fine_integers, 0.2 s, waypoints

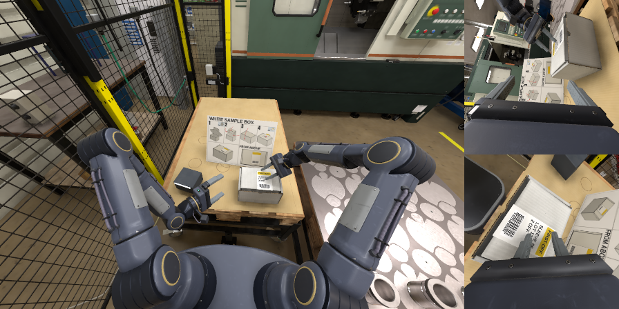R 520 -127 294, 1 61 -79, 80 47 37, 41. L 396 87 350, 72 -68 -13, -17 0 -99, 110. Base. Head 5 48. Camera 47 6 953, 67 6 -74, 9 -100 0
52011,-12720,29430,-12368,-24418,-8404,4066,39556,8705,34967,-9317,18486,-17062,11000,0,0,0,855,8392

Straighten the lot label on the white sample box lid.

52832,-11973,28270,-12384,-24578,-8994,2857,39619,8718,34982,-9366,18444,-17135,11000,31,0,2,704,8392
